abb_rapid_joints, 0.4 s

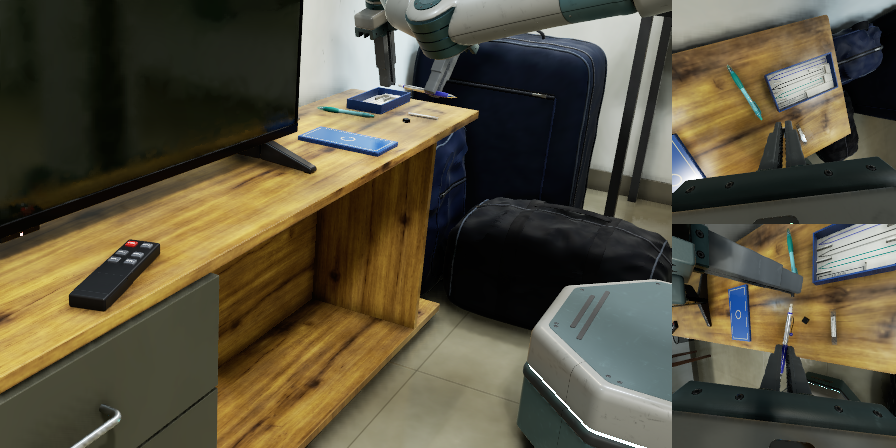R joints 99 36 -120 108 100 -32 -107, 596 -60 82, 10 54 -84, -15 -82 -55, 9. L joints 68 2 -57 62 67 -94 40, 709 -73 84, -4 -28 -96, -17 -94 29, 6. Torso joints 443. Base. Camera -54 1576 453, 43 -82 -37, -87 -48 6
T_ROB_R: MoveAbsJ [99.1,36.2,-120.3,107.6,99.6,-31.8,-107.1], vmax, fine, tool0;
T_ROB_R: g_MoveTo 9.2;
T_ROB_L: MoveAbsJ [68.0,2.3,-56.6,62.0,66.7,-94.0,40.0], vmax, fine, tool0;
T_ROB_L: g_MoveTo 5.9;
Set_torso [443.1];
Set_base [0.0,0.0,0.0];

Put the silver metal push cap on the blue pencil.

T_ROB_R: g_MoveTo 0.0;
T_ROB_L: MoveAbsJ [67.6,2.7,-56.5,63.3,66.9,-94.5,40.8], vmax, fine, tool0;
T_ROB_L: g_MoveTo 0.0;
Set_base [-0.1,-0.1,0.0];
